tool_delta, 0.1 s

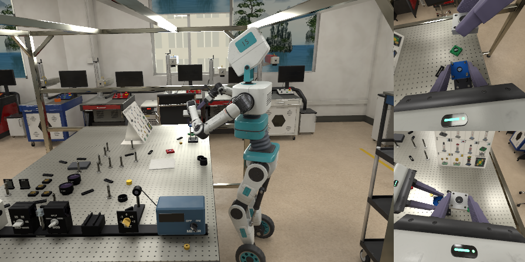R -17 507 2228, -71 70 11, 16 0 99, 53. L -46 602 2154, 1 73 68, 100 0 -2, 53. Base. Camera 741, -1 29 96, 100 2 0

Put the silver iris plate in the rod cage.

R500500500500500500490 L479499524500500500490 B500500500
